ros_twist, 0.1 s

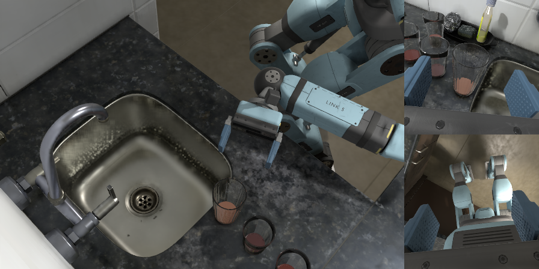R 433 7 435, 0 0 -100, 0 -100 0, 94. L 383 606 152, 38 91 -16, 92 -39 0, 94. Camera 505 1044 974, -3 -51 -86, -100 3 2

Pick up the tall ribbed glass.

right_twist: {linear: {x: 0.000, y: 0.000, z: 0.000}, angular: {x: 0.00, y: 0.00, z: 0.00}}
right_gripper: {position: 0.094}
left_twist: {linear: {x: 0.012, y: 0.026, z: -0.062}, angular: {x: 0.00, y: 0.00, z: 0.00}}
left_gripper: {position: 0.081}
